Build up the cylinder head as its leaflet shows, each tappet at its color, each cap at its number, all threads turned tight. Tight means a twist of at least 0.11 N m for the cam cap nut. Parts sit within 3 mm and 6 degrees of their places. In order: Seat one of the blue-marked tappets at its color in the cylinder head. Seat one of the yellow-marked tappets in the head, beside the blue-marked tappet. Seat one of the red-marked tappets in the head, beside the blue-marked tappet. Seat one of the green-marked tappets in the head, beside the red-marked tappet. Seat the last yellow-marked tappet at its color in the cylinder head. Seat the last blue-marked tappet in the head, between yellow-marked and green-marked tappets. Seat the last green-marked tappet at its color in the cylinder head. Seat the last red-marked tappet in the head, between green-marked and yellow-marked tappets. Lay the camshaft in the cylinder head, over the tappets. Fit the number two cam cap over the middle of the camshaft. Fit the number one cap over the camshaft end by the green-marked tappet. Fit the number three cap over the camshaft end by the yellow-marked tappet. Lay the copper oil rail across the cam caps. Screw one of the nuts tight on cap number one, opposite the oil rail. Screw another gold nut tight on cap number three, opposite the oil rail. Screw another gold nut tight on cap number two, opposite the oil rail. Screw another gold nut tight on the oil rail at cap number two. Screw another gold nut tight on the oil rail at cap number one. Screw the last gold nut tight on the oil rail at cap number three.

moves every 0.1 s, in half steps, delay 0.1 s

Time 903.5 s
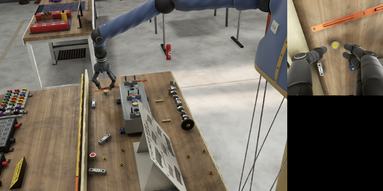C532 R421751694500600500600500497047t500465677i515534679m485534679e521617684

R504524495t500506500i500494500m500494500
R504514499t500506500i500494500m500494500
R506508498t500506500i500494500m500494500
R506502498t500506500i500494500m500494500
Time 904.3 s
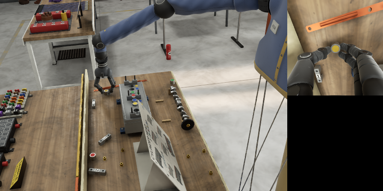C532 R421758693500600500600500497022t500477677i515523679m485520679e520622681

Rm500494500
hold
Rm500495500
Rm500495500
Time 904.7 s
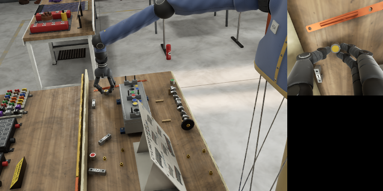C532 R421758693500600500600500497020t500476676i515523678m485514678e520622681

Rt500500501m500495500
Rt500502499i500497499m500498499
Rt500509497i500493498m500495497
Rt500513495i500490497m500493496
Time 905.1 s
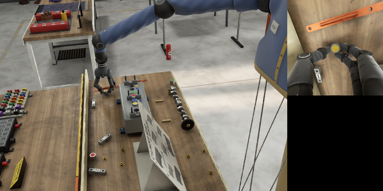C532 R421758693500600500600500497018t500475677i515523678m485509678e520622681

Ri500490497
Ri500488497m500496499
Ri500488496
Ri500487496
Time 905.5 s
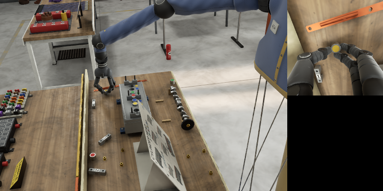C532 R421758693500600500600500497013t500479675i515523678m485506676e520622681

R506492498t500511497
R506472498
R506446498t500512496i500486495m500496498
R508416497i500485495
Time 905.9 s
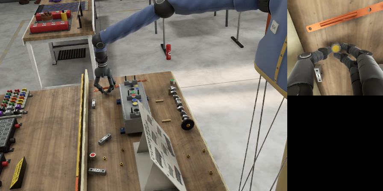C532 R421756693499600500600501497013t500479676i515523678m485506676e521620682

R511398495t500512495m500495498
R514388493t500514494i500483494m500494498
R518388488t500515494i500482494
R527390483t500515494
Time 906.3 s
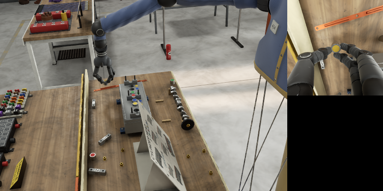C532 R422736693499600500600501497012t500479676i515523678m485505676e526607692

R536394479i500481493
R552406471499502496500m500498499
R568422458
R583448448e541456545
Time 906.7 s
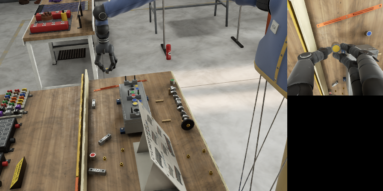C532 R429714689499600500600501497010t500480676i515523678m485502675e534596704

R594474443499500498500e545464543
R598490441e546484541
R598502441
R589524446t500515494i500480493m500499500
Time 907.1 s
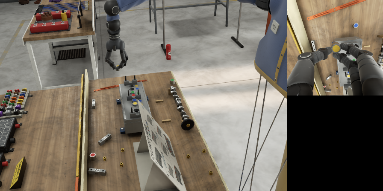C532 R448708677499600500600501497010t500480675i515523678m485503675e546588715

R575548454
R550570470499502498500
R525576484
R510566493
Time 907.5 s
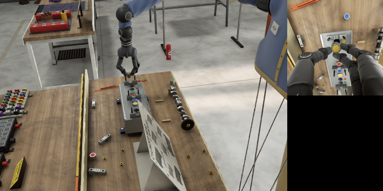C532 R463717668499600500600501496010t500480675i515523679m485503676e551592719

R505546497
R503520498i500480492m500500501
hold
hold
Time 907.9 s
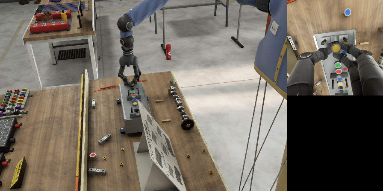C532 R464728668500600500600500496010t500480675i515523678m485503676e550597718

hold
hold
hold
hold
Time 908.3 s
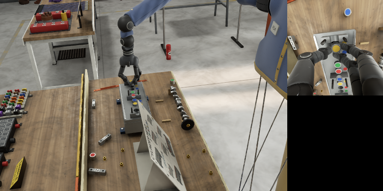C532 R464728668500600500600500496010t500480675i515523678m485503677e550597718

hold
R502496499
hold
R501498497
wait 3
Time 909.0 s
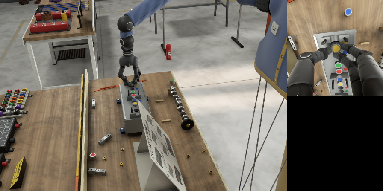C532 R464729667500600500600500496010t500480675i515523678m485503677e550597718

R502498499501500494500
R500502500502500492500i500479492m500501500
R499504498501500494500
R502506499
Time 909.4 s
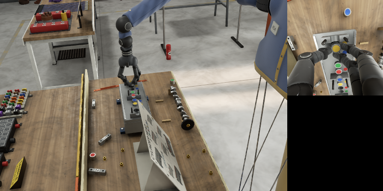C532 R464729668503600500600497496010t500480675i515523678m485503677e547597716

R504504499
R504504499
R503506498
R501506497
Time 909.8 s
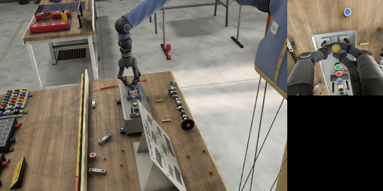C532 R464731668504600500600496496010t500480675i515523678m485503676e547598715

R501504497
R503502498i500478491m500502501
Rt500510497i500482493m500505502
hold
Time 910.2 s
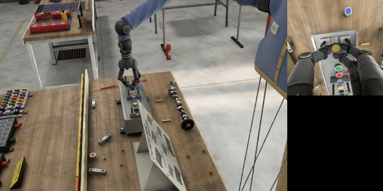C532 R464733668504600501600496496010t500480675i515523678m485503676e546599715

R502496499
Rm500504501
Rt500507497i500486495m500503501
R503496498t500502499i500495498m500501500
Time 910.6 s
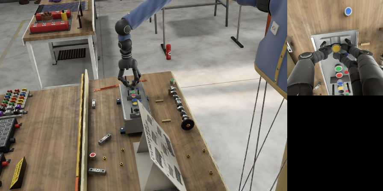C532 R464733668504600500600496496011t500480676i515524678m485504677e546599715

R503494498t500499500i500501500
R503492498t500498500i500502500m500502500
R502490499t500497500i500502500m500504501
Rt500496500i500503500m500506501
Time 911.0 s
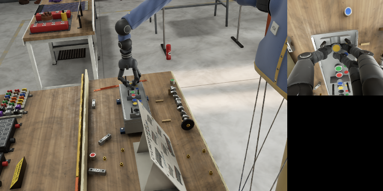C532 R464732668504600500600496496014t500479676i515526679m485504676e546599715

Rt500490500i500508499m500520501
Rt500493500i500505499m500521501
Ri500501500m500517501
R503492498t500497500i500499500m500510500
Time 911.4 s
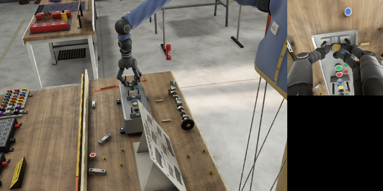C532 R464732668504600500600496496033t500470676i515532678m485521677e546599715

R503472498t500490500i500506500m500513500
R504448499499500503500i500507500
R507420507501498504500
R513404520501496504500e535466528
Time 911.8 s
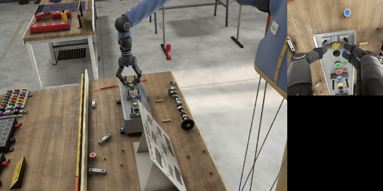C532 R464727668503600500600497496051t500462676i515536678m485536678e548597717

R526416550499494503500
R534444578498492501500
R540480594498490501500
R542508597500490500500
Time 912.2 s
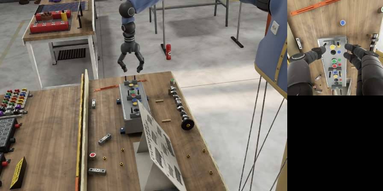C532 R468710678500600500600500500056t500460676i515538678m485539678e560591726

R536546581502492499500
R528574561502492499500
R517594537500490500500e497524499
R513600523501490502500e486524493
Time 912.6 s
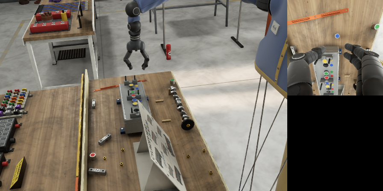C532 R475720696500600500600500507056t500460676i515538678m485539678e570595732

R508594512501492502500e480526487
R506582506
R504562502501498502500
R504546499501498502500
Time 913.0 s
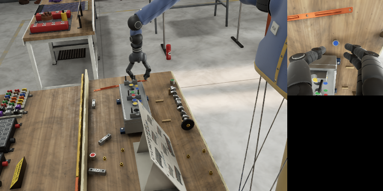C532 R477740700501600500599499513056t500460676i515538678m485539678e567600730

R502520496
hold
R503496498
hold
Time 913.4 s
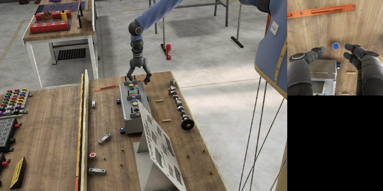C532 R477747700500600500599500514056t500460676i515538678m485539678e565602728

hold
hold
R502514496t500504500i500495500m500495500
R502532496
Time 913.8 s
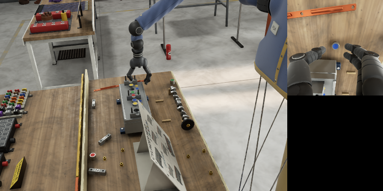C532 R477747700500600500599500514056t500460676i515538678m485539678e565602729

R502538496t500504500i500495500
R502532499t500504500i500495500m500495500
R502524499t500504500i500495500m500495500
R503514498t500504500i500495500
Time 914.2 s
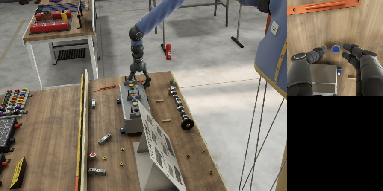C532 R477756700500600500599500514044t500465676i515532678m485532678e562605727

R503506498t500504500i500495500m500495500
R502504499t500504500i500495500m500496500
R502500499t500504500i500495500m500496500
Rt500504500i500495500m500496500
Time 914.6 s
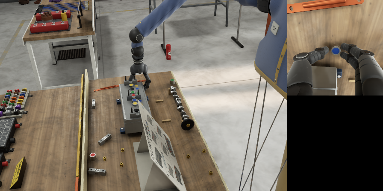C532 R477758700500600500599500514034t500470676i515526678m485527678e561607726

Rt500504500i500495500m500496500
Rt500504500i500495500m500496500
Rt500504500i500495500m500496500
Rt500504500i500495500m500496500
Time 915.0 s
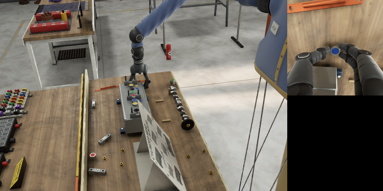C532 R477758700500600500599500514024t500475676i515520678m485522678e562607726

Rt500499500i500500499m500496500
Ri500500499m500496500
Rt500501500i500497499m500501500
Rt500509498i500493499m500497499
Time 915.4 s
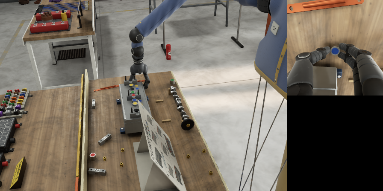C532 R477758700500600500599500514023t500474676i515520678m485519678e562607726

Rt500514496i500489497m500493497
Rm500492497
R503494498t500512496i500489496m500491497
R503476498i500488496
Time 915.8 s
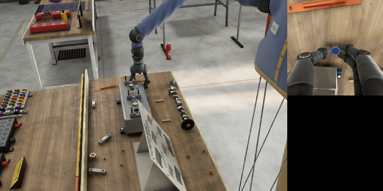C532 R477758700500600500599500514019t500477676i515518678m485519678e562607726

R502452499t500512496m500491497e509482506
R502426496500502500500t500513495e511474510
R503408493500504500500t500514495i500488496m500490497e519472514
R501398490500506500500t500516494i500486495m500489496e520470513
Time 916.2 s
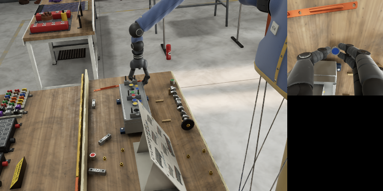C532 R477747700500600500599500513018t500477676i515518678m485518678e565603728

R498394487499506498500t500517493i500485494m500488495
R495396482499506498500
R494400473501506497500m500488496
R492402462502508499500
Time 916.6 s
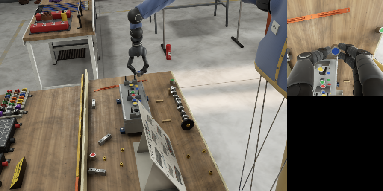C532 R476725697499600500600501508018t500477676i515518678m485518677e570596732

R488412448500508500500
R482434428499508498500
R478460412501508497500
R474484402502506499500e434488457
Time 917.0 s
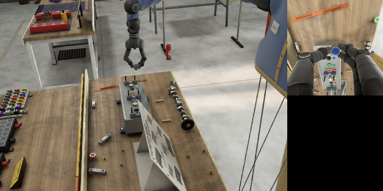C532 R473709685499600500600501503018t500477676i515518678m485518678e568593730

R474506402500506500500e434492454
R476530413500506500500
R483550430500506500500
R489560454
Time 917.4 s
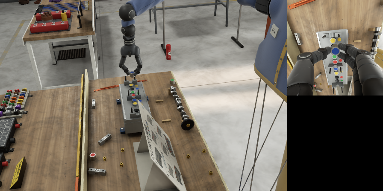C532 R467714665500600501600500498018t500477676i515518678m485518678e555592721

R499566479498502501500
R503556493498502501500
R503538498
R503518498
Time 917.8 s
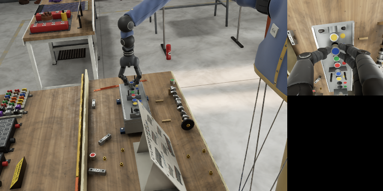C532 R466727661500600500600500496018t500477676i515518678m485518678e548597717

hold
hold
hold
hold
hold
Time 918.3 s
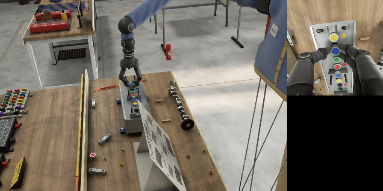C532 R466729661500600500600500496018t500477676i515518678m485518678e548598717

R500500500
R500502500
R502504499
R503504498
R503504498
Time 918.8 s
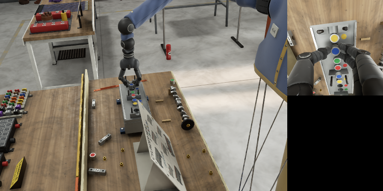C532 R465730661500600500600500496018t500477676i515518678m485518678e548598716

R503504498
R503504498
R502502499
R502502499
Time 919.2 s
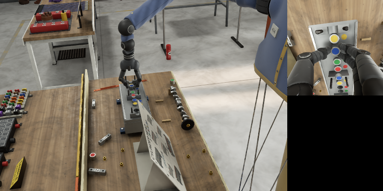C532 R466732661500600500600500496018t500477676i515518678m485518678e547599716

hold
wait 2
Rt500508497i500492497m500494498
R503494498t500499500i500499500m500499500
R503492498t500499500i500501500m500501500
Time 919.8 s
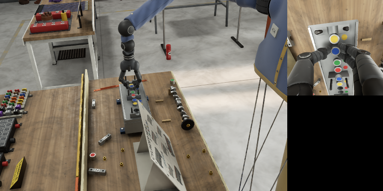C532 R466732661500600500600500496018t500477676i515518678m485518678e547600716

R501492497t500498500i500503500m500503500
R501492497t500497500i500504500m500504500
Rt500493500i500511500m500509500
Rm500508500
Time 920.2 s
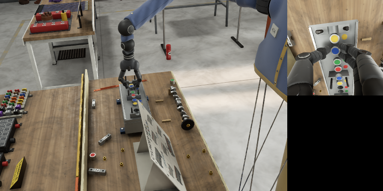C532 R465731661500600500600500496025t500474676i515521678m485521678e547599716

R504498499t500497500i500506500
hold
hold
R503472498t500492500i500508499m500509500
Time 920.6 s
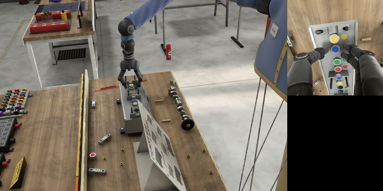C532 R466731661500600500600500496038t500469676i515529679m485529678e547599716

R504446499t500491500i500509499m500509500
R515424509500498500500t500493500i500508500
R531416525500496500500
R553428544500496500500
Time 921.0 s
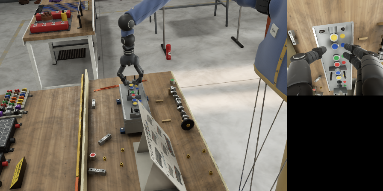C532 R467722662500600500600500497054t500461677i515537678m485537678e551596719

R568448561500494500500e577486552
R578468568501492497500e582494552
R583480572501492497500e588504550
R583488572501492497500
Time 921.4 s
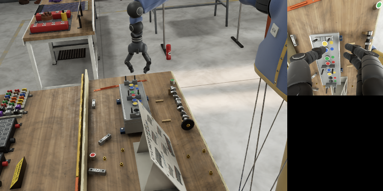C532 R480710674499600500600501501055t500460677i515538678m485538678e568593730

R581492573500490500500
R583496572502490499500
R585498571501490497500
R582502571499490498500
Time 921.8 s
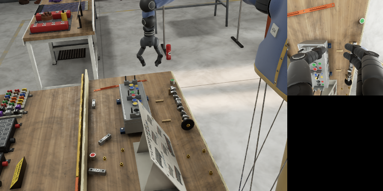C532 R497709691499600500600501508055t500460677i515538678m485538678e590596740

R583510572500490500500
R580522572502490499500
R575534568502492499500
R568550561500492500500e573518510
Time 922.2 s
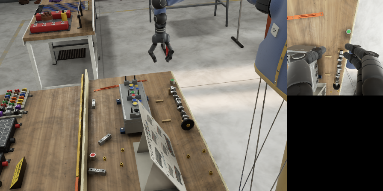C532 R515712707500600500599500516055t500460677i515538678m485538678e612600746

R563566552500492500500e559518507
R550580539500492500500e535512503
R537590531500492500500e513504501
R525588520501494502500e492502498
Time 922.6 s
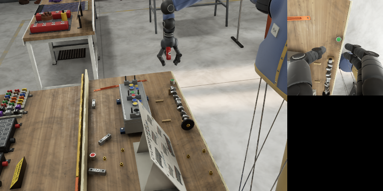C532 R528726718500600499598500522055t500460677i515539678m485538678e625604748

R515578512501496502500e479502497
R507560503
R504542499501498502500
R505518497
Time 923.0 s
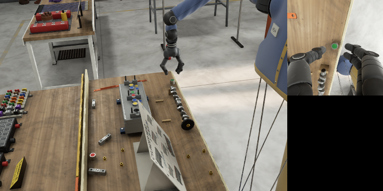C532 R531744722500600499597500525055t500460677i515539678m485538678e621604748

R503502498
hold
hold
hold
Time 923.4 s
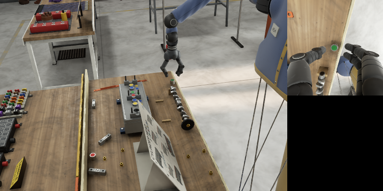C532 R531747722500600500597500526055t500460677i515539678m485538678e620603748

hold
R501514497t500504500i500495500m500496500
R498530497t500505500m500495500
R498536497t500505500i500495500m500495500
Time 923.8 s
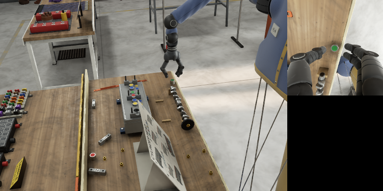C532 R531750722500600500597500526052t500462677i515536678m485536678e619603748

R501532497t500505500i500495500m500495500
R501524497t500505500i500495500m500495500
R502514499t500505500i500495500m500495500
R504508499t500505500i500495500m500495500
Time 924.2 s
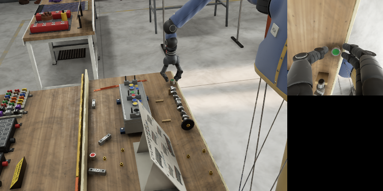C532 R530757722500600500597500526039t500468677i515530678m485530678e613603747

R503502498t500505500i500495500m500495500
Rt500505500i500495500m500495500
Rt500505500i500495500m500495500
R502498499t500505500i500495500m500495500
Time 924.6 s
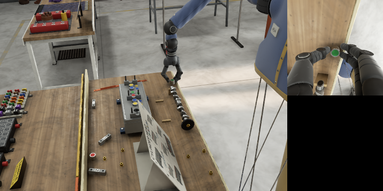C532 R530758722500600500597500526027t500475676i515524678m485524678e612603746

Rt500501500i500495500m500499500
Rt500499500i500495500
Ri500495500
Ri500495500
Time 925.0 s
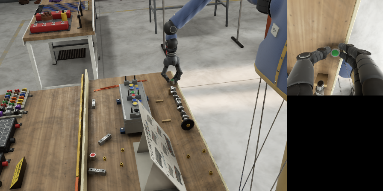C532 R530758722500600500597500526023t500475677i515519678m485524678e612603746

Ri500495500
Ri500495500
Ri500494500
Ri500494500
